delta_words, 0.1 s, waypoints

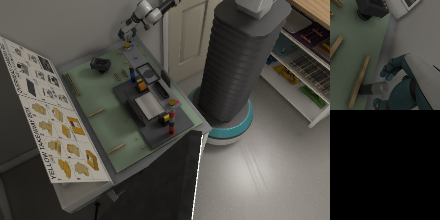R -233 1056 1177, -10 97 24, -93 0 -37, 44, tips 15 17 124, 24 76 126, 7 77 125, -10 40 66, -22 39 59. Base. Camera 1948, -1 85 53, 100 1 0

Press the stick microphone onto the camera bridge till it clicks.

R down 7 ccw 1 close 3t500502501i500497500m500498500r500500500l501500499 B500500500
